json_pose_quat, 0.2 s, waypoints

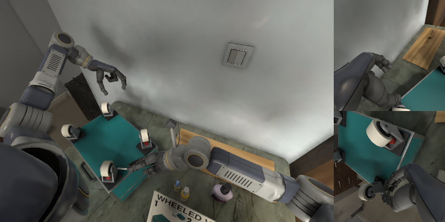R 247 209 245, -62 76 -16, 46 20 -87, 7, tips 16 33 124, 24 54 125, 7 56 125, -10 43 56, -22 42 51. L 497 425 331, -26 -33 -90, -79 62 0, 62, tips 15 -8 124, 24 -85 125, 7 -85 126, -10 -40 66, -21 -39 60. Base. Camera 108 30 739, 63 24 -74, 36 -93 0
{"right": {"position": [0.247, 0.209, 0.245], "rotation": [0.646, -0.631, -0.426, 0.059], "gripper": 0.007, "thumb": [0.016, 0.033, 0.124], "index": [0.024, 0.054, 0.125], "middle": [0.007, 0.056, 0.125], "ring": [-0.010, 0.043, 0.056], "little": [-0.022, 0.042, 0.051]}, "left": {"position": [0.497, 0.425, 0.331], "rotation": [0.196, 0.426, -0.878, 0.095], "gripper": 0.062, "thumb": [0.015, -0.008, 0.124], "index": [0.024, -0.085, 0.125], "middle": [0.007, -0.085, 0.126], "ring": [-0.010, -0.040, 0.066], "little": [-0.021, -0.039, 0.060]}, "base": [0.000, 0.000, 0.000]}

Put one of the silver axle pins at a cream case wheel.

{"right": {"position": [0.246, 0.211, 0.245], "rotation": [0.646, -0.631, -0.425, 0.060], "gripper": 0.000, "thumb": [0.017, 0.055, 0.115], "index": [0.021, 0.044, 0.121], "middle": [0.005, 0.043, 0.118], "ring": [-0.011, 0.043, 0.056], "little": [-0.021, 0.041, 0.051]}, "left": {"middle": [0.006, -0.086, 0.126], "ring": [-0.010, -0.040, 0.065]}}
